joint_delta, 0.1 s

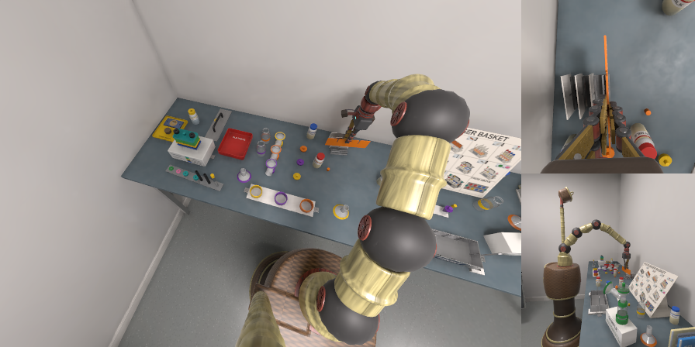R joints 2 38 17 71 0 53 76, 742 -19 131, 1 0 -100, -98 -21 -1, 2. Torso joints 283. Base. Camera 43 212 895, 45 14 -88, 30 -95 0

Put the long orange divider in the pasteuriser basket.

R527451500534497521479498 B500500500
